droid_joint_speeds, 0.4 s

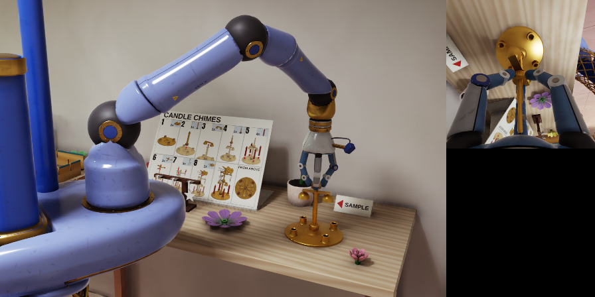R joints 29 51 37 81 -34 59 -152, 602 -66 156, -1 0 -100, -97 22 0, 21, tips 0 -19 146, 14 10 147, -16 10 147. Torso joints 584. Base. Camera -286 -985 598, 52 81 -27, 85 -53 1

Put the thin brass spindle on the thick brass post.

[-0.01, 0.02, -0.01, 0.00, -0.01, -0.02, 0.01, 0.95, 0.000, 0.000, 0.000, 0.000, 0.003, 0.000, 0.003, 0.001, -0.003, 0.000, 0.000, 0.000, 0.000]
